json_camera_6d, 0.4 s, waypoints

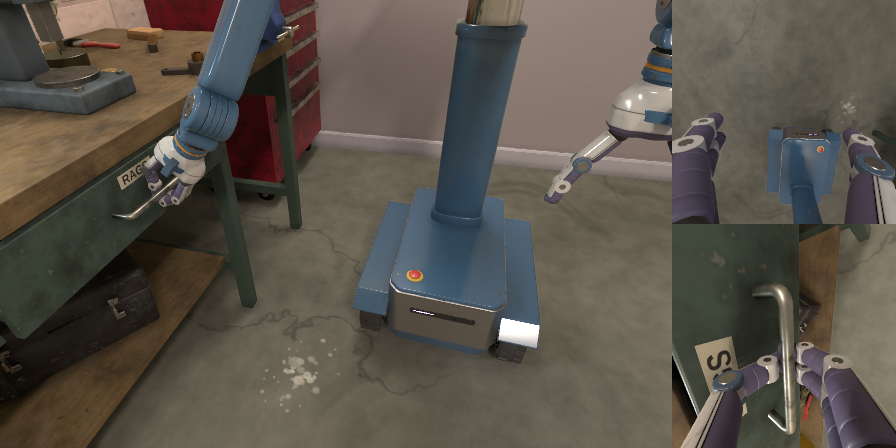R -350 -60 795, -62 50 60, 73 64 22, 0, tips 0 -2 142, 12 2 144, -12 2 143. L 358 -29 507, 1 83 55, -96 -16 25, 126, tips 0 75 145, 12 -74 147, -12 -74 147. Camera 1085, -3 -81 -59
{"right": {"position": [-0.350, -0.060, 0.795], "rotation": [0.276, -0.576, 0.769, 0.732, 0.645, 0.220], "gripper": 0.000, "thumb": [0.000, -0.002, 0.142], "index": [0.012, 0.002, 0.144], "middle": [-0.012, 0.002, 0.143]}, "left": {"position": [0.358, -0.029, 0.507], "rotation": [-0.296, 0.530, -0.795, -0.955, -0.158, 0.251], "gripper": 0.126, "thumb": [0.000, 0.075, 0.145], "index": [0.012, -0.074, 0.147], "middle": [-0.012, -0.074, 0.147]}}

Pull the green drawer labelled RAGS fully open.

{"right": {"position": [-0.278, -0.050, 0.777], "rotation": [0.275, -0.575, 0.770, 0.732, 0.645, 0.220], "gripper": 0.000, "thumb": [0.000, 0.022, 0.126], "index": [0.012, -0.017, 0.132], "middle": [-0.012, -0.017, 0.132]}, "left": {"position": [0.358, -0.028, 0.507], "rotation": [-0.293, 0.543, -0.787, -0.956, -0.154, 0.250], "gripper": 0.126, "thumb": [0.000, 0.075, 0.145], "index": [0.012, -0.074, 0.147], "middle": [-0.012, -0.074, 0.147]}}
